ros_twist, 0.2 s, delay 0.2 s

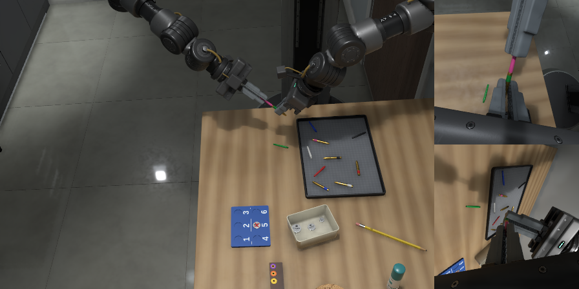R 535 -87 148, 14 81 -57, -51 55 66, 3. L 545 -33 120, -10 -56 -82, -98 17 0, 6. Camera 1509 87 1106, -62 -21 -75, -20 97 -10

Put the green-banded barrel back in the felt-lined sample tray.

right_twist: {linear: {x: 0.003, y: -0.002, z: 0.000}, angular: {x: -0.28, y: -1.68, z: 1.20}}
right_gripper: {position: 0.001}
left_twist: {linear: {x: 0.000, y: 0.000, z: 0.000}, angular: {x: 0.00, y: 0.00, z: 0.00}}
left_gripper: {position: 0.000}
